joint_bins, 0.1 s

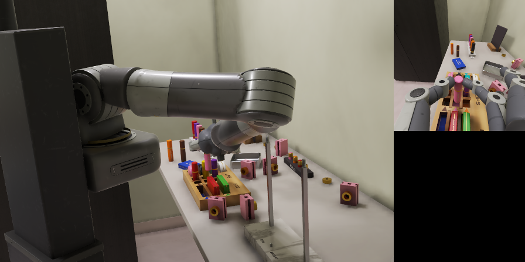R joints 73 89 62 131 34 -1 -51, 535 168 164, 44 81 -37, 88 -48 0, 14, tips 0 -21 175, 30 95 176, 0 16 178, -30 95 176. Torso joints 825. Base. Camera -485 -940 593, 64 73 -24, 73 -67 -8

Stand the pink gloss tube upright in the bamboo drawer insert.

128 133 125 125 125 128 126 0 128 128 128 128 128 128 128 128 128 128 128 128 128 128 128 128
